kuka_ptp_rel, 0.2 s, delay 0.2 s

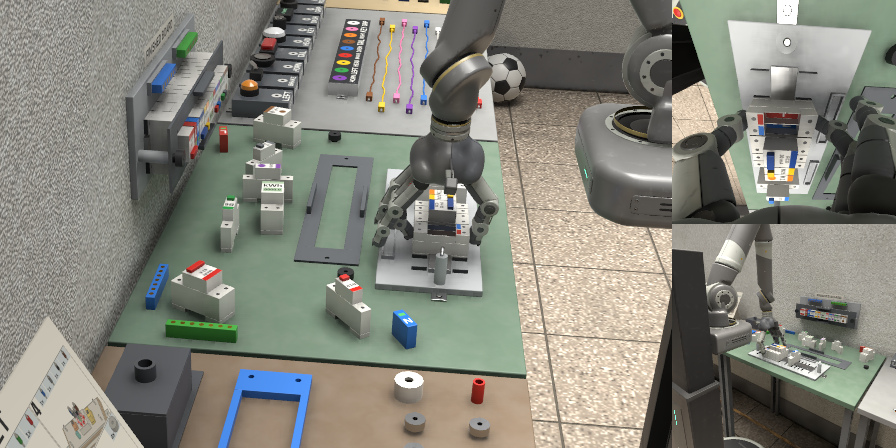R joints 14 22 20 146 -53 22 44, 365 -3 56, 1 -12 -99, 100 1 1, 81, tips 0 -56 176, 30 94 177, 0 48 176, -30 94 176. Torso joints 821. Camera 417 1530 837, 7 -89 -45, -100 -9 4

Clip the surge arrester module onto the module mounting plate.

GRIP(84.3)
SET_thumb({thumb_x 0.0, thumb_y -12.7, thumb_z 0.1})
SET_middle({middle_x 0.0, middle_y 17.4, middle_z 1.3})
